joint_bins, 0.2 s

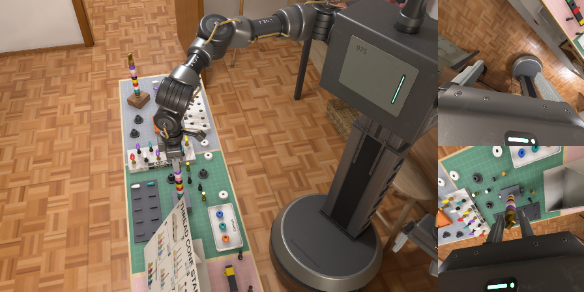R joints 97 20 -112 56 -77 16 158, 655 -279 233, 0 0 -100, 51 86 0, 31. L joints -39 135 41 107 -72 29 142, 484 402 403, 0 0 -100, 0 -100 0, 110. Torso joints 837. Camera 1032 405 1160, -42 -52 -74, -78 63 0

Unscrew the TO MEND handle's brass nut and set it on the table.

128 128 129 128 127 127 132 72 128 128 128 128 128 128 128 255 128
